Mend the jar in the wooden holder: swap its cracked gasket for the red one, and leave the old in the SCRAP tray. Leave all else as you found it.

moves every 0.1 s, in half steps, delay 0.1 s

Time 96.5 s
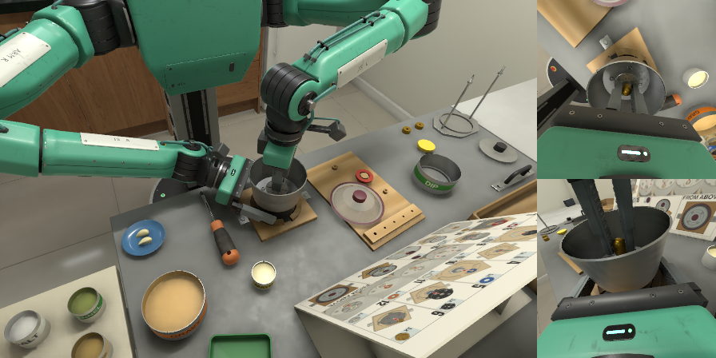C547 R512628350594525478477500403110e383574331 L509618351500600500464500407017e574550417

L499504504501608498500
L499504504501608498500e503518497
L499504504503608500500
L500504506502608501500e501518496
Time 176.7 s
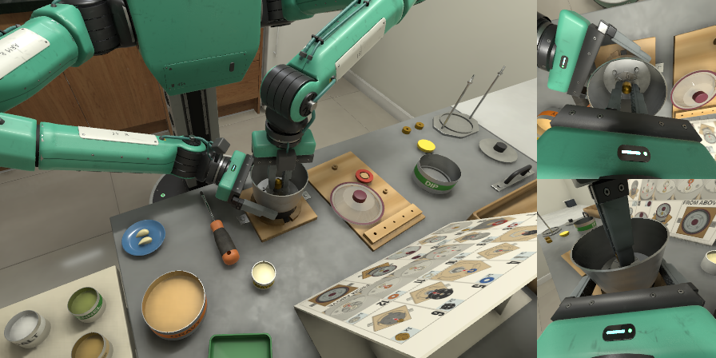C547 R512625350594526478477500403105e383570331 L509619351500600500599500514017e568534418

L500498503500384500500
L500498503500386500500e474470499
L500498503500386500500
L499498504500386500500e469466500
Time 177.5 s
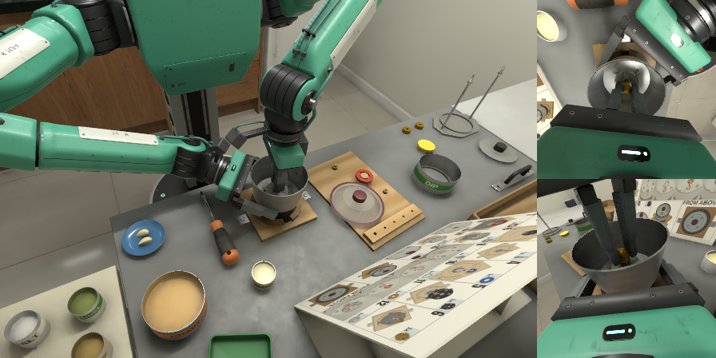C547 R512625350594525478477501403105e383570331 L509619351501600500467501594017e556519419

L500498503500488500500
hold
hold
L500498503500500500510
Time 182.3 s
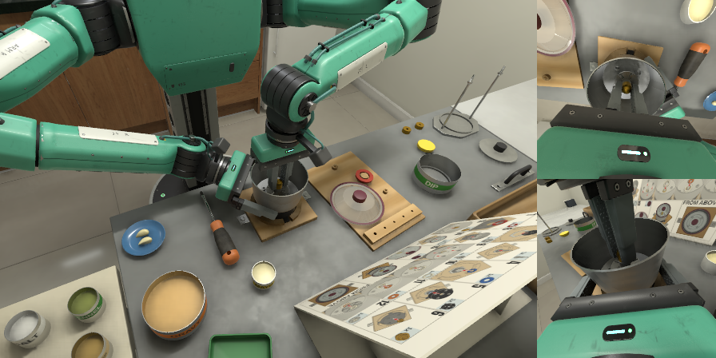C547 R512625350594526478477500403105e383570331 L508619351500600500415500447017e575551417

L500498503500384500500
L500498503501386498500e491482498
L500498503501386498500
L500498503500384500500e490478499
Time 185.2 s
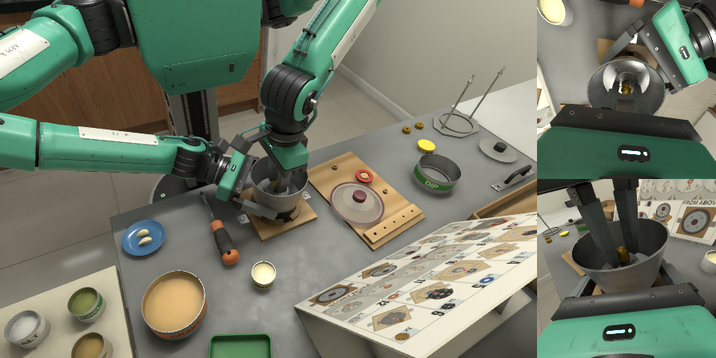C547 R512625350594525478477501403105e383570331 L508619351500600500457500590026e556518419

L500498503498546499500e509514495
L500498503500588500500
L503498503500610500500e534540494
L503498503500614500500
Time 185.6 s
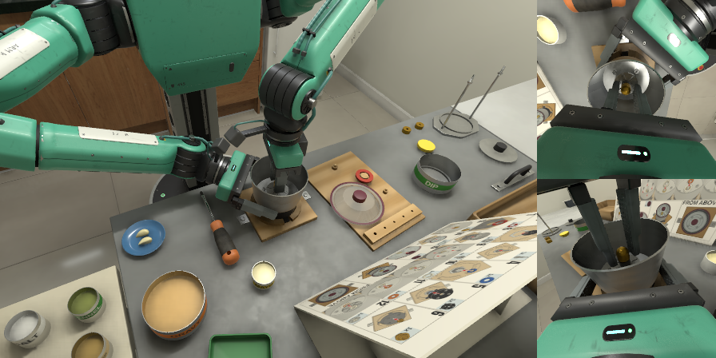C547 R512625350594525478477501403105e384570331 L508619351500600500488500599026e558521419

L500498503500614500500e526540493
L500500503500614500500
L500498503498614499500e522536495
L500498503498616499500
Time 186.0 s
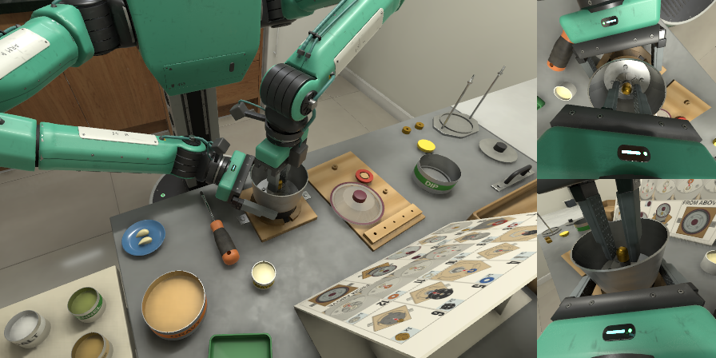C547 R512625350594526478477501403105e383570331 L508619351500600500557500582026e565529418

L500498503500614500500e517534496
L500500503500614500500
L502498501500614500500e512530495
L500500503500614500500
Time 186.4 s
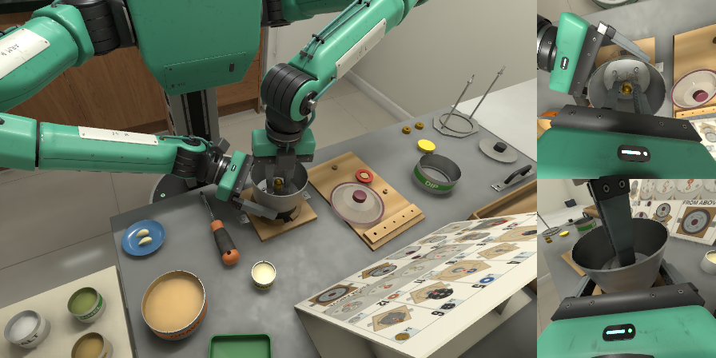C547 R512625350594526478477501403105e383570331 L508618351500600500600500502026e569536418

L500498503500614500500e509528495
L500500503500616500500
L500498503498614499500e508526496
L500498503500614500500
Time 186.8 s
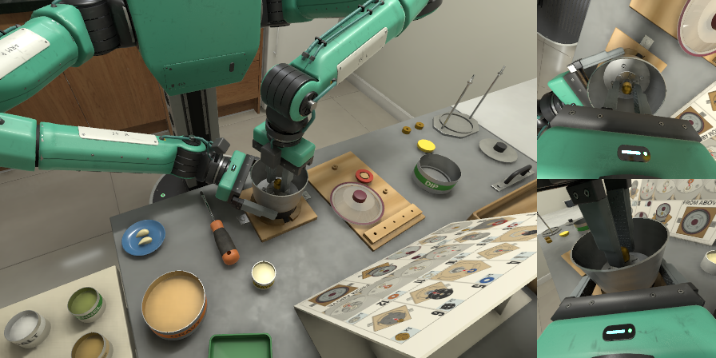C547 R512625350594526478477501403105e383570331 L509618351500600500568500427026e571541418

L500498503500614500500e505522497
L500500503500614500500
L500498503498614499500e505522497
L500498503500614500500
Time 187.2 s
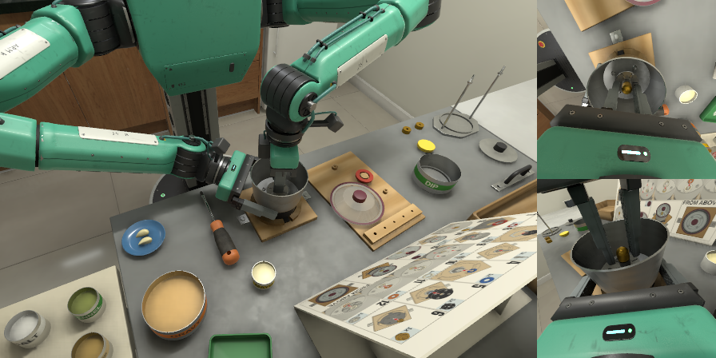C547 R512625350594526478477501403105e383570331 L508618351500600501491501400026e573546417

L500498503500614500500e506518500
L502498501500614500500
L500498503500614500500e503518497
L500498503500614500500
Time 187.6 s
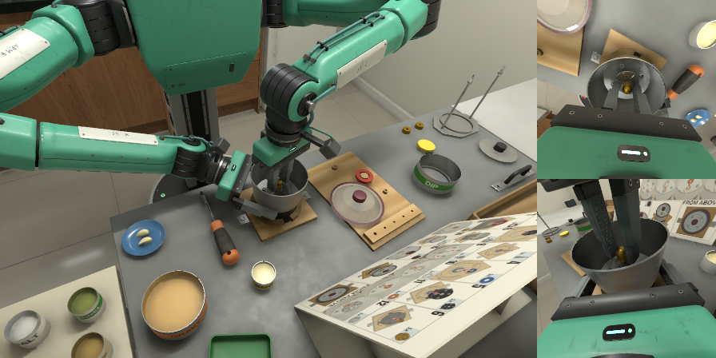C547 R512625350594526478477501403105e383570331 L509618351500600500420501440026e574550417

L500498503499616502500e504518498
L500500503499608502500
L500498503500568500500
L500498503500526500500
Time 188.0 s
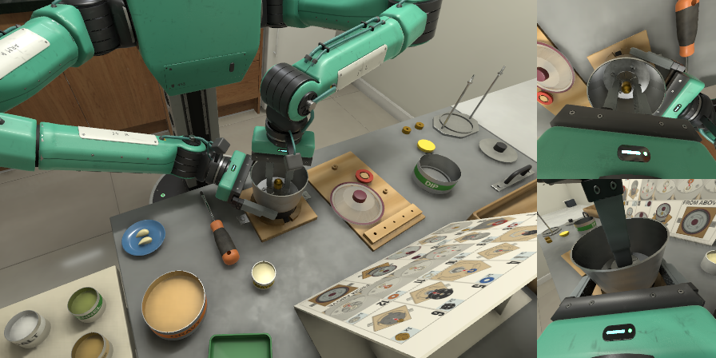C547 R512625350594526478477500403105e383570331 L509618351500600500401500517026e575554417

hold
hold
L499500502500498500474
hold
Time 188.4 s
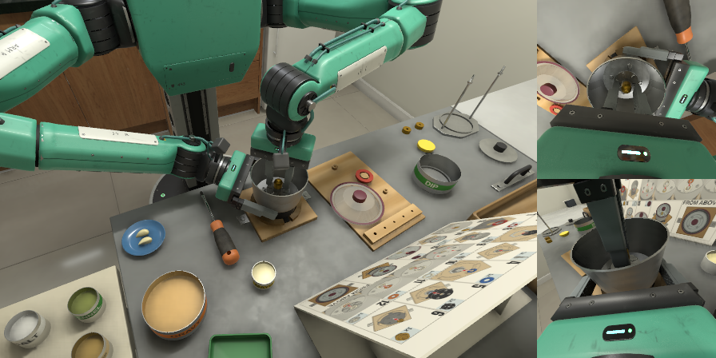C547 R512625350594526478477501403105e383570331 L509618352500600500404500529026e575555417

L500498503
hold
L502498501500494500500
L502498501500454500500e496490499
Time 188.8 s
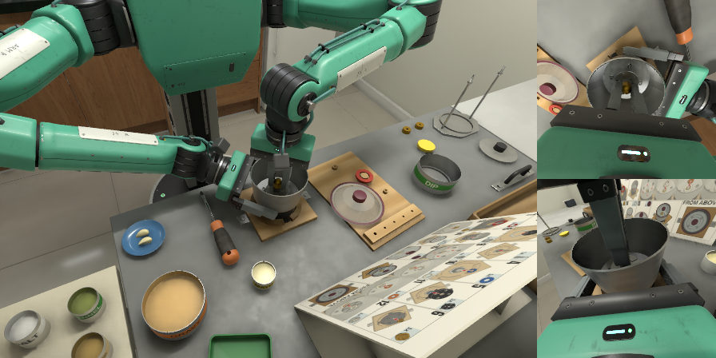C547 R512625350594526478477501403105e383570331 L508618352500600500404500528017e575555416

L500498503500410500500
L500498503498390499500e494486498
L500498503498388499500
L500498503500386500500e494482500
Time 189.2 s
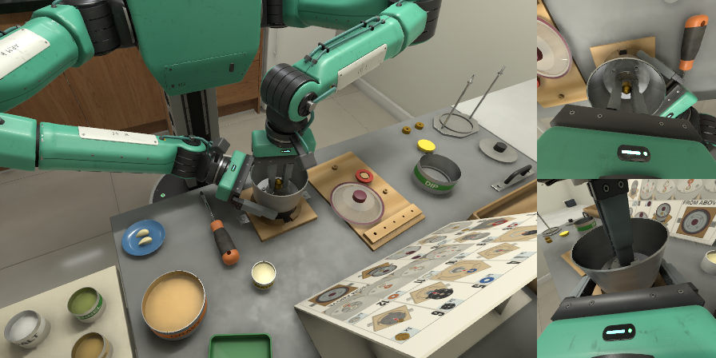C547 R512625350594526478477500403105e383570331 L508618351500600500403500475017e575552417

L500498503500386500500
L500498503500386500500e493482499
L500498503500386500500
L500498503500384500500e491482498
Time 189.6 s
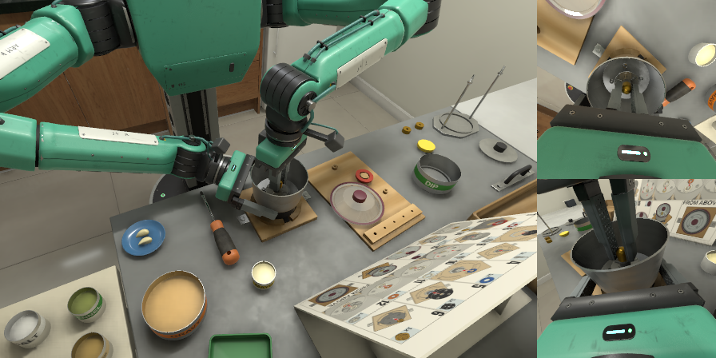C547 R512625350594526478477501403105e383570331 L508618351500600500444500417017e574548417

L500498503502384501500
L500498503502386501500e490480499
L500498503502386501500
L500498503500386500500e488480498
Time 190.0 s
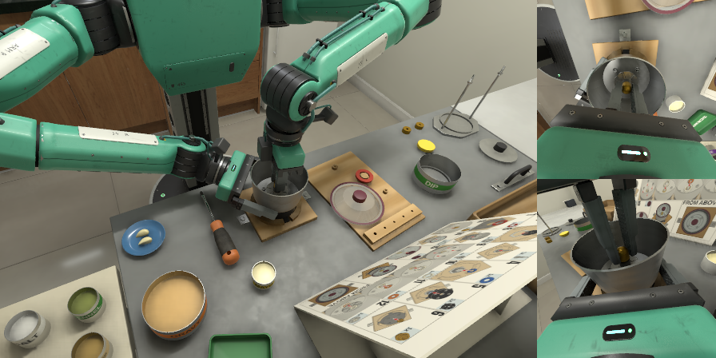C547 R512625350594526478477501403105e383570331 L508618351500600500535500406017e572544417

L500498503500386500500e487476500
L499498504502386501500
L499498504502384501500e486476498
L500498503500384500500
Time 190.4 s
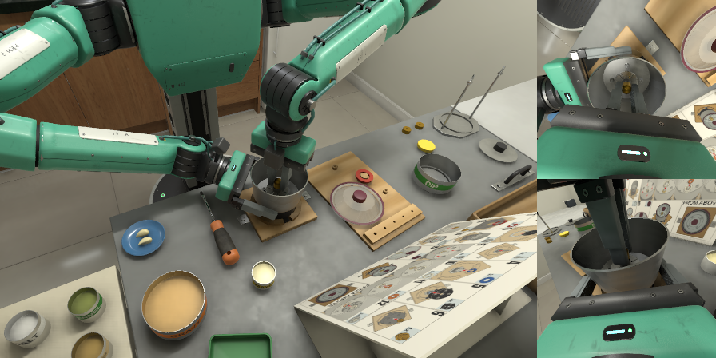C547 R512625350594526478477501403105e383570331 L509618351500600500593500463017e570539418

L500498503500386500500e484474500
L500498503499386502500
L500498503500386500500e480472499
L500498503502386501500
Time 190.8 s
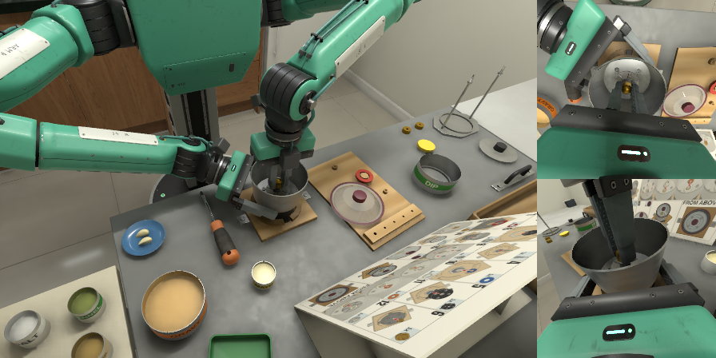C547 R512625350594526478477500403105e383570331 L509618351500600499590500544017e567532418

L500498503500386500500e474468499
L500498503500386500500
L499498504500386500500e469466500
L500498503500386500500
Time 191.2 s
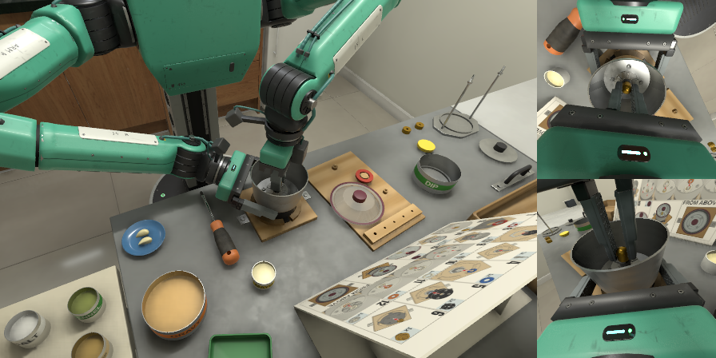C547 R512625350594525478477500403105e383570331 L509618351500600500527500596017e562525419

L500498503500392500500e467468499
L500498503500432500500
L500498503500474500500
hold
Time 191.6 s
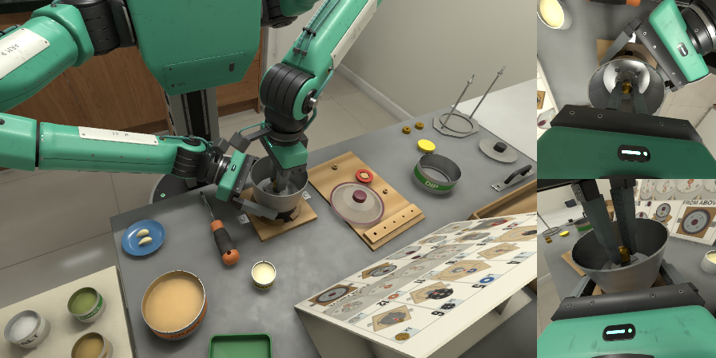C547 R512625350594525478477501403105e384570331 L509618351500600500461500592017e556518419

hold
L500498503500500500510
L500498503500500500509
hold
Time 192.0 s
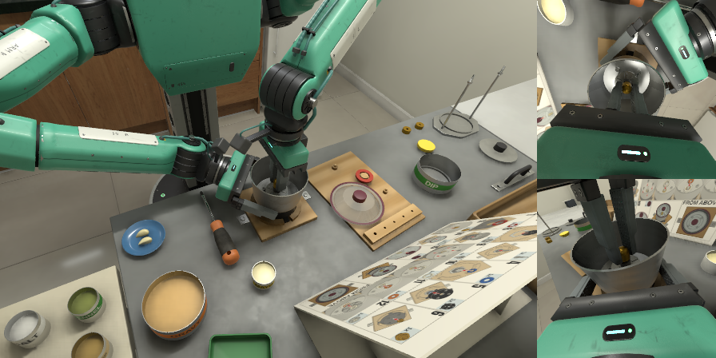C547 R512625350594525478477501403105e383570331 L509618351501600500457500590017e556518419

hold
L500498503500508500500
L500498503500546500500
L500500503500588500500e529534496
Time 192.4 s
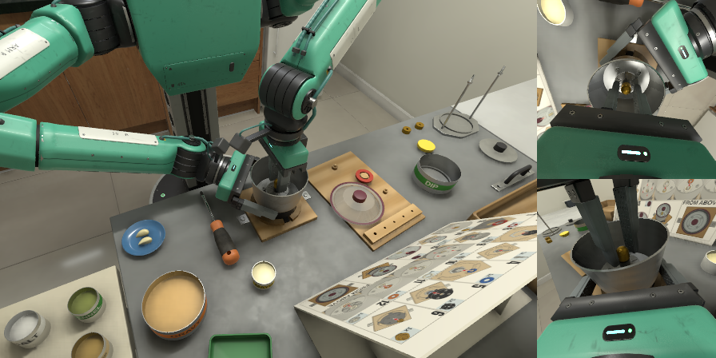C547 R512625350594525478477501403105e383570331 L508618351501600500457500590026e556518419

L500500503500610500500
L500498503500614500500e529540496
L500498503500614500500
L500498503500614500500e524536497
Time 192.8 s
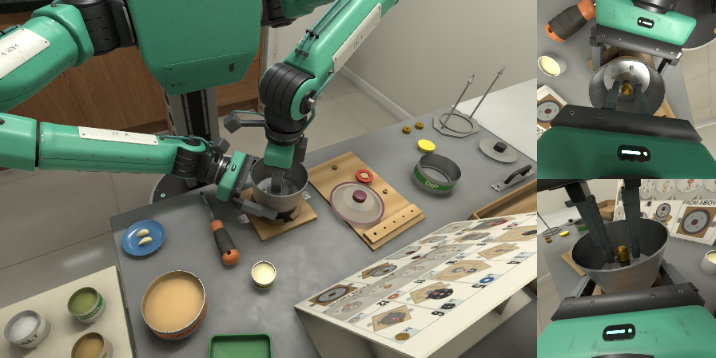C547 R512625350594526478477501403105e383570331 L508618351500600500529500596026e562526419

L503500503500614500500
L500498503500614500500e519534495
L500498503500614500500
L500498503500616500500e514530496
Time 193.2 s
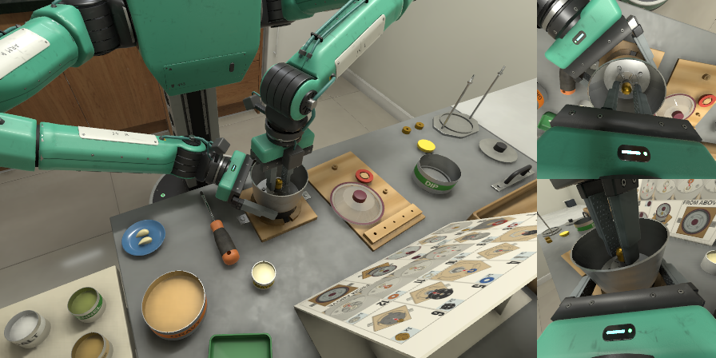C547 R512625350594526478477501403105e383570331 L509618351500600500590500543026e567533418

L500500503500614500500
L500498503500614500500
L502498501500614500500e511530496
L502498501500614500500
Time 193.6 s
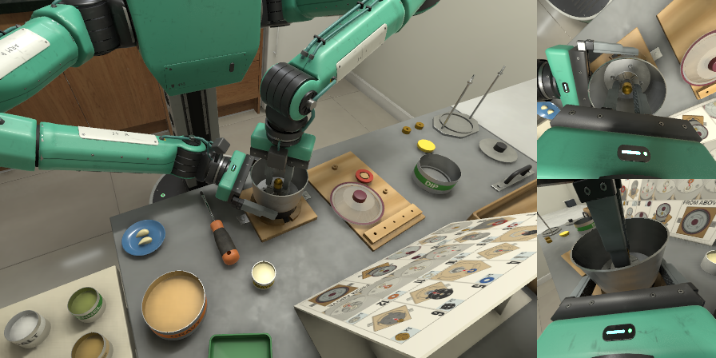C547 R512625350594526478477501403105e383570331 L508618352500600500592500461026e571539418

L499498502498614499500e507524495
L500500503498614499500
L500498503500614500500e505522497
L500500503500614500500
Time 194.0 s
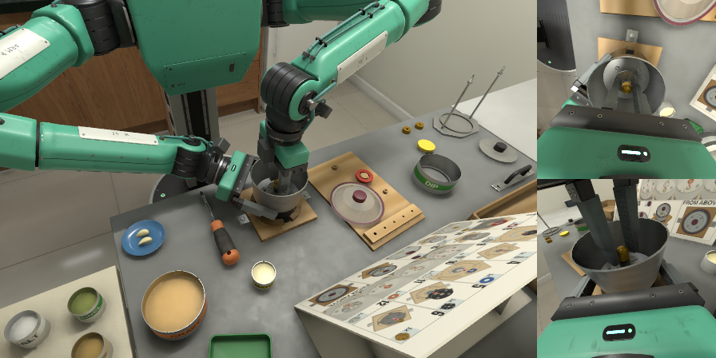C547 R512625350594526478477500403105e383570331 L508618351500600500533500406026e573544417

L500498503500616500500e505522497
L500498503500616500500
L500496503500614500500e504516498
L500500503500614500500
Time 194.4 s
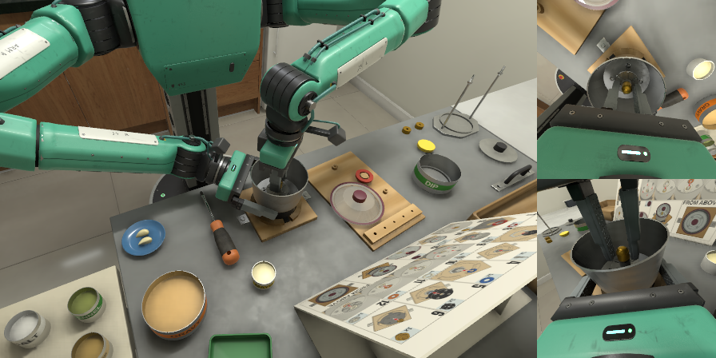C547 R512625350594526478477500403105e383570331 L508618351500600500451500413026e574549417

L500498503500614500500e503520497
L500498503500614500500
L500498503499614502500e504518498
L500500503499608502500
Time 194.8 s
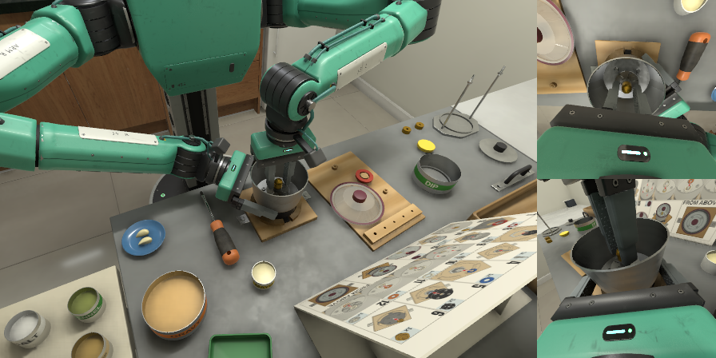C547 R512625350594526478477501403105e383570331 L508618351500600501403500477026e575553417

L500498503500568500500
L500498503500526500500
hold
hold
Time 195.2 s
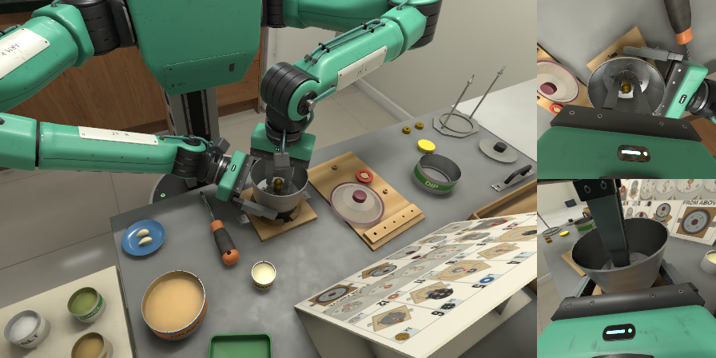C547 R512625350594526478477500403105e383570331 L508618352500600501404500528026e575555417

L500500503500500500474
hold
hold
hold
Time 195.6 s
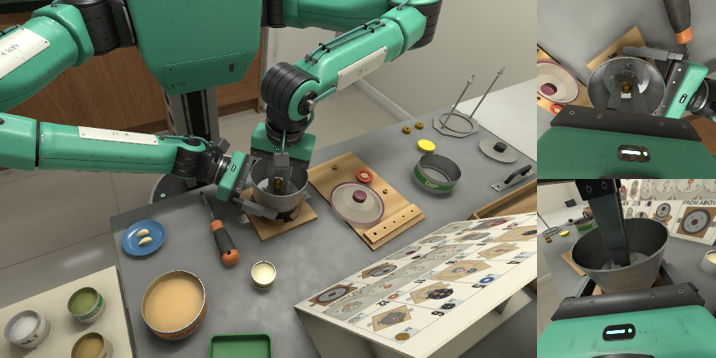C547 R512625350594526478477501403105e383570331 L509618352500600500404500529018e575555417

L499498502500492500500
L499498502500452500500e496490499
L500498503498410499500
L500498503498390499500e496488499
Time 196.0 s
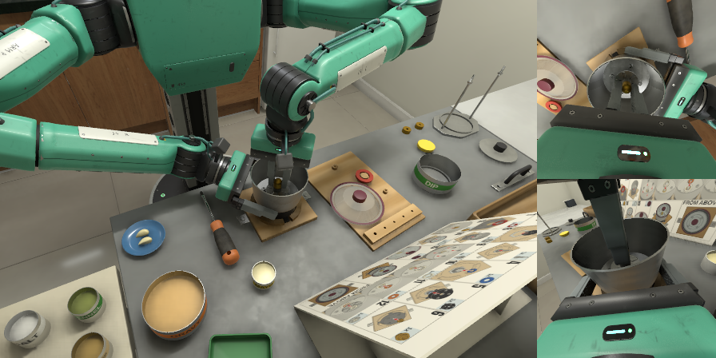C547 R512625350594526478477501403105e383570331 L508618351500600501401500515017e575554416

L502498501500386500500e496488499
L502498501500386500500
L500498503500386500500e493482499
L500498503500386500500
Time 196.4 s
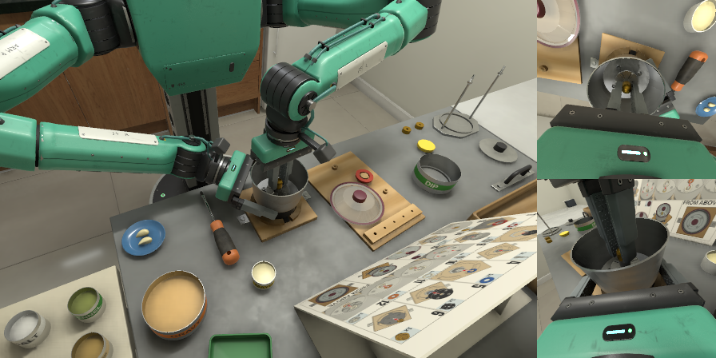C547 R512625350594526478477501403105e383570331 L508618351500600500422500438017e574551417

L500498503500386500500e493482499
L500498503500386500500
L500498503500386500500e490478499
L500498503500386500500
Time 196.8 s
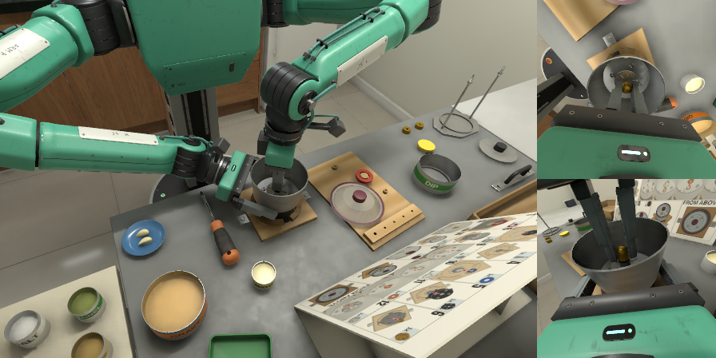C547 R512625350594526478477501403105e383570331 L508618351500600500493500400017e573547417

L502498504502386501500e490480499
L502498504502384501500
L500498503502386501500e488480498
L500498503500386500500
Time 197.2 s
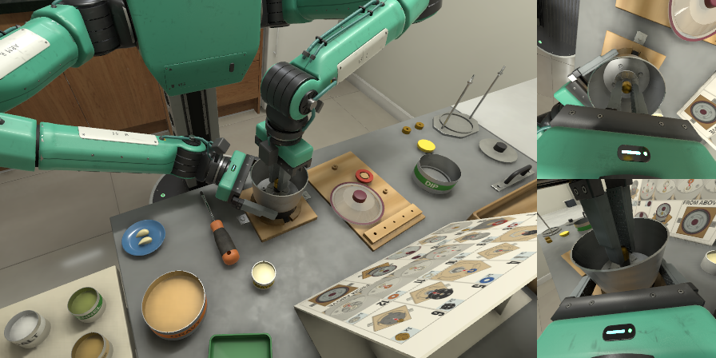C547 R512625350594526478477500403105e383570331 L508618351500600500570500428017e572542418

L500498503500386500500e486476498
L500498503502384501500
L500498503502384501500e483474499
L500498503500386500500
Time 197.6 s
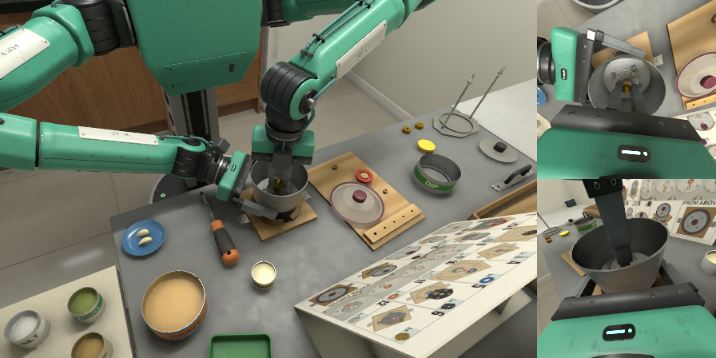C547 R512625350594526478477500403105e383570331 L509618351500600500600500493017e569536418

L499498504500386500500e480472499
L500498503500386500500
L500498503500386500500e477470499
L500498503499386502500
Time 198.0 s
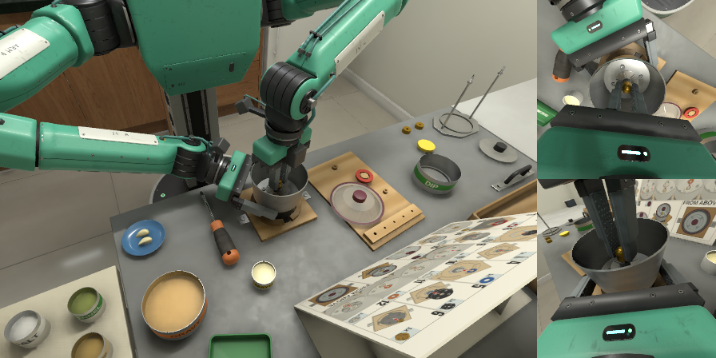C547 R512625350594526478477500403105e383570331 L509618351500600500564500577017e565529418

L499498502499386502500e472468500
L500498503500386500500
L499498502500394500500e467468499
L500498503500432500500
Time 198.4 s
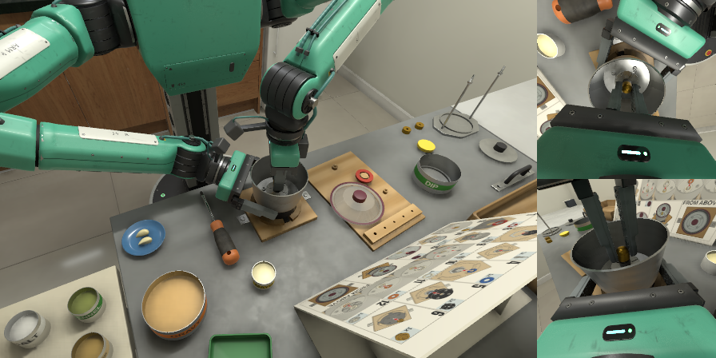C547 R512625350594525478477500403105e383570331 L509618351500600500485500599017e559522419

hold
hold
hold
L500494503
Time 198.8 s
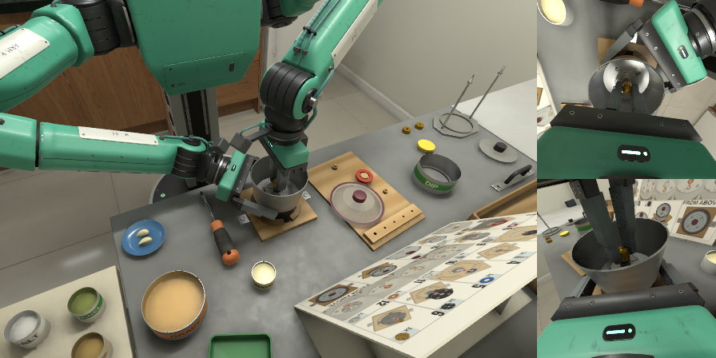C547 R512625350594526478477501403105e383570331 L509618351500600500457500590017e557519419

L500488503
L500484503
L500484503
hold
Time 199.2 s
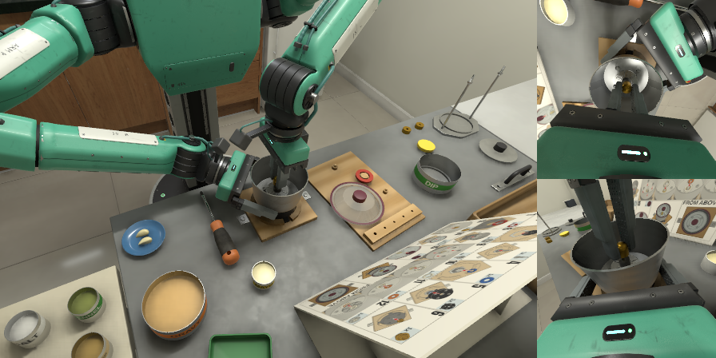C547 R512625350594525478477501403105e383570331 L509616351500600500457500590017e557518420

hold
L500498503
hold
L500496503
L500488503
L502476501
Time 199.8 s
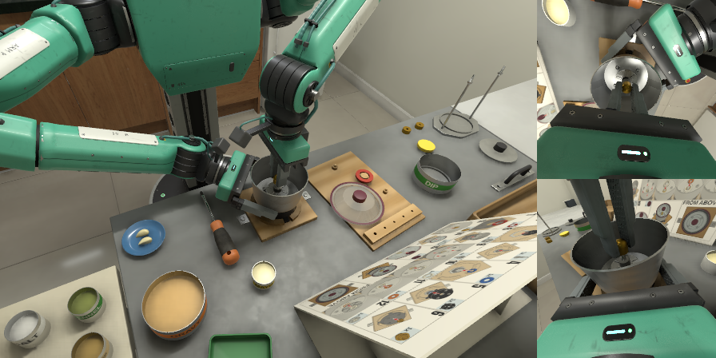C547 R512625350594526478477501403105e383570331 L508615352500600500457500590017e557518420

L513452503
L527432505500506500500e515482528
R500500503 L545444506499518502500e528492532
L559474508500530500500
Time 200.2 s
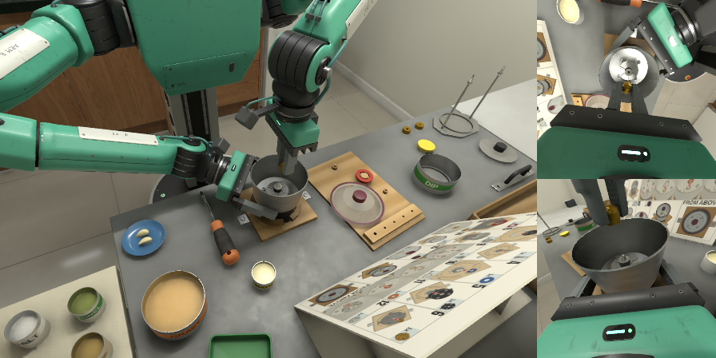C547 R512625350594525478477501403105e383570331 L512604352500600500460500592017e559515424

L573494506500536500500
L583498507500538500500
L584498508500538500500e549526528
L583498510500538500500e544522529
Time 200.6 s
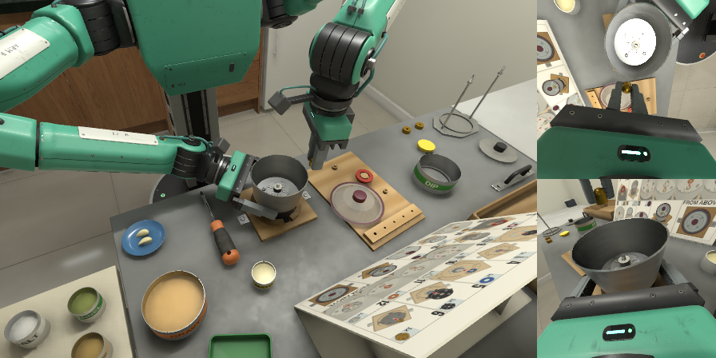C547 R512625350594526478477501403105e383570331 L528603353500600500485500599017e569518431

L582498509498536499500
L584500508498536499500
L584500508500536500500
L583498510501538498500
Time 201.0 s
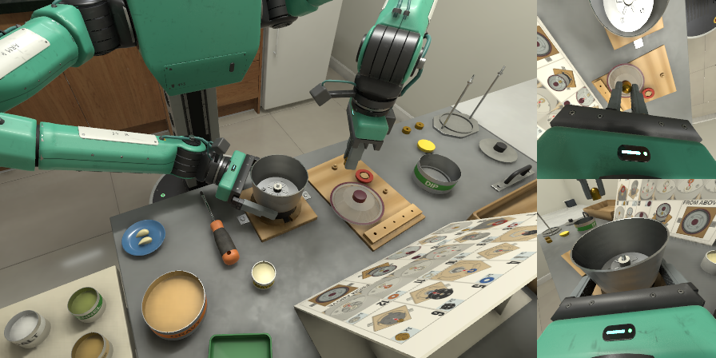C547 R512625350594526478477501403105e383570331 L543603354500600499509501600017e578523438

L582498509501538498500e529524522
L580498507500538500500e524522521
L577500508500536500500e524524521
L574504508498536499500e523526516
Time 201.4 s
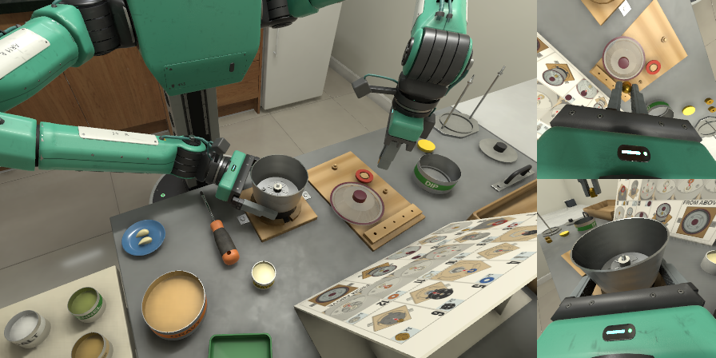C547 R512625350594526478477501403105e383570331 L563603355499600500539500592017e586528444

L566508506498538499500
L557516506500538500500
L553526505500538500500
L547540506498536499500
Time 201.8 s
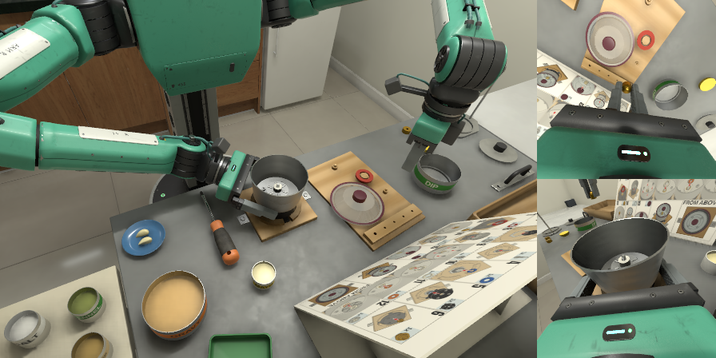C547 R512625350594526478477500403105e383570331 L577606356499600500563500578017e590534447

L530556504498536499500e511532493
L516570503501538498500
L504576501501538498500
L502576501500534500500
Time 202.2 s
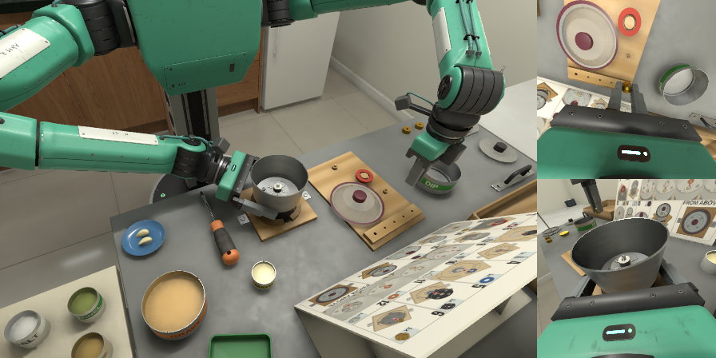C547 R512625350594526478477500403105e383570331 L583617356500600500580500560017e593541447

L500546503497522500500
hold
hold
L497498500
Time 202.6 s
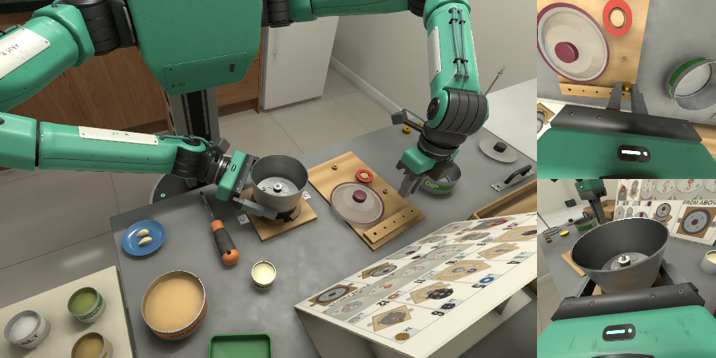C547 R512625350594526478477500403105e383570331 L583627356500600500589500546017e595547447

L497504500
L497522500e496508486
L499540502e497516485
L500542500e497520482
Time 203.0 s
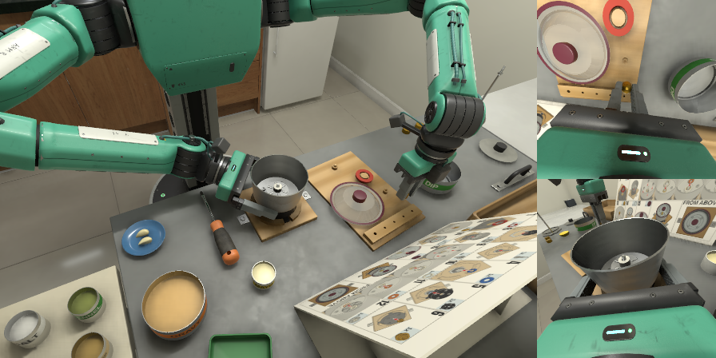C547 R512625350594526478477500403105e383570331 L583630356500600500589500546017e595547446

L500530500
L499512502
L499504504500500500510
hold
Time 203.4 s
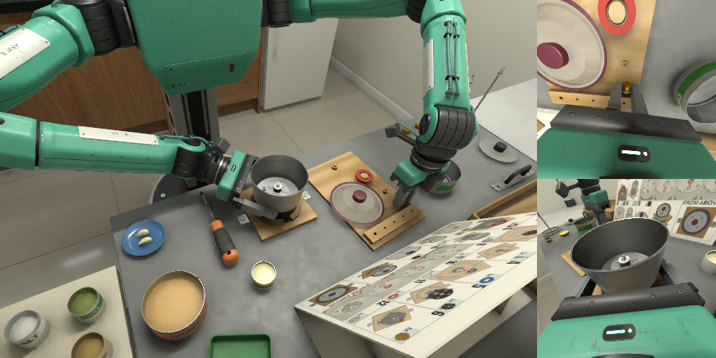C547 R512625350594526478477500403105e383570331 L583635356500600499589500546017e595550444

L499502502
hold
hold
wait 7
L499476502
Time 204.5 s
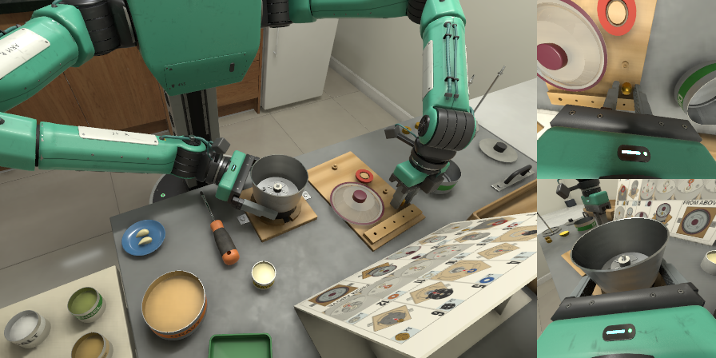C547 R512625350594526478477500403105e383570331 L583636356500600500589500546027e595550444

L499450502
L499422502
L499404502e491458508
L492400501
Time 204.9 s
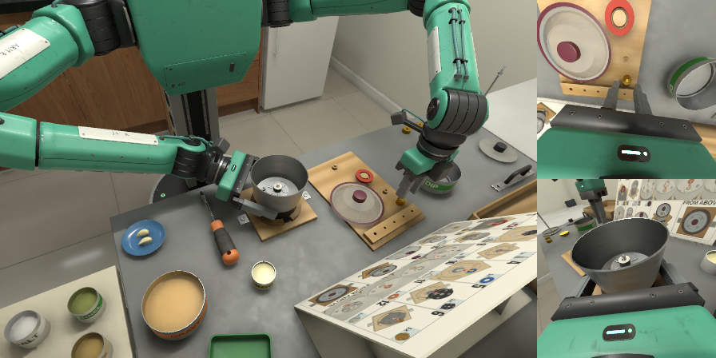C547 R512625350594526478477500403105e383570331 L583624356500600500589500546027e595547446

L480406499
L463428500
L444446498e482470487
L424470497e477474478
